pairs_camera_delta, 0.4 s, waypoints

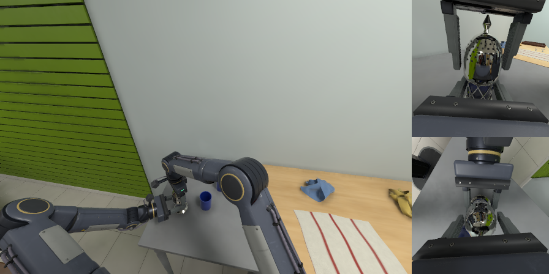R -132 286 671, 0 83 55, -59 -45 67, 77. L -130 327 701, 87 -10 48, 46 49 -74, 57. Camera 719, 0 -83 -56

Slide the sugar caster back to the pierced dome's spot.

R: position x=+0 y=+1 z=+0 rotation rx=+0.1 ry=-43.5 rz=-29.2 | L: position x=+0 y=+0 z=+0 rotation rx=+0.1 ry=+0.0 rz=+0.1 grip=-6
